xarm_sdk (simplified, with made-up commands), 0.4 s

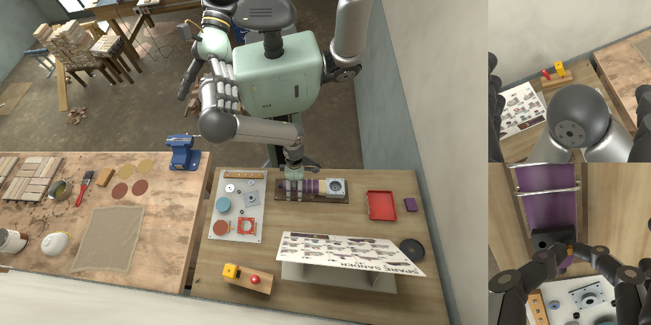R 361 9 109, 11 -3 -99, 98 -18 12, 3, tips 0 -11 145, 23 78 144, 0 10 146, -23 78 144. L 388 -186 707, 69 -39 -61, -58 -80 -15, 126, tips 0 76 145, 23 -74 147, 0 -74 147, -23 -74 147. Base. Camera 792 -35 1087, -50 -15 -85, 6 98 -21
right.set_servo_cartesian([361.3, 9.4, 109.0, 173.4, 0.7, 79.5])
right.set_gripper_position(20)
right.move_thumb(0.0, -10.8, 144.7)
right.move_index(23.0, 78.3, 144.4)
right.move_middle(0.0, 9.8, 146.3)
right.move_ring(-23.0, 78.3, 144.4)
left.set_servo_cartesian([388.3, -186.5, 707.3, -166.0, -51.1, -46.8])
left.set_gripper_position(850)
left.move_thumb(0.0, 75.7, 144.9)
left.move_index(23.0, -74.0, 146.6)
left.move_middle(0.0, -74.0, 146.6)
left.move_ring(-23.0, -74.0, 146.5)
base.move(0.0, 0.0, 0.0)

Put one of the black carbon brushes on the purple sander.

right.set_servo_cartesian([361.5, 9.5, 103.7, 173.4, 0.7, 79.6])
right.set_gripper_position(0)
right.move_thumb(0.0, -4.1, 141.4)
right.move_index(23.0, 79.2, 144.4)
right.move_middle(0.0, -1.3, 141.3)
right.move_ring(-23.0, 79.3, 144.4)
left.set_servo_cartesian([388.5, -186.8, 707.3, -165.9, -51.1, -46.9])
base.move(0.0, -0.1, 0.0)
